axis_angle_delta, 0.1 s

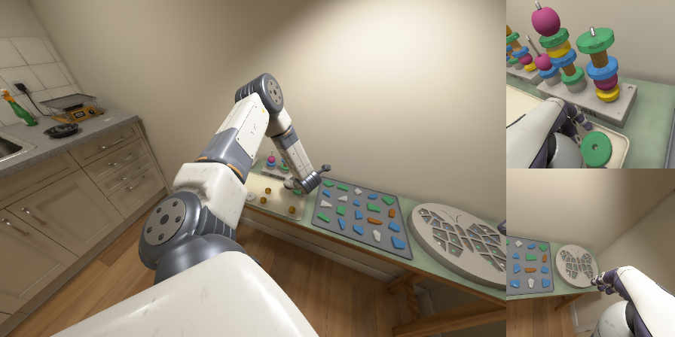R 477 31 424, 0 0 -100, 100 0 0, 96, tips 15 -12 123, 21 106 124, 4 106 125, -13 107 122, -28 104 102. L 531 467 20, 33 -1 -94, -2 -100 0, 36, tips 15 -11 124, 15 -82 125, 7 -43 74, -10 -40 66, -21 -39 59. Base. Head 63 40. Camera 89 76 609, 35 68 -64, 89 -46 0

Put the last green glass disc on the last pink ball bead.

right position: 0.0 0.0 0.0
left position: 0.0 0.0 0.0; gripper: 3.2; thumb: 0.0 -0.5 0.0; index: 0.0 0.5 0.0; middle: 0.0 0.0 0.0; little: 0.0 0.0 0.0
base: 0.0 0.0 0.0
head: -0.1 0.0
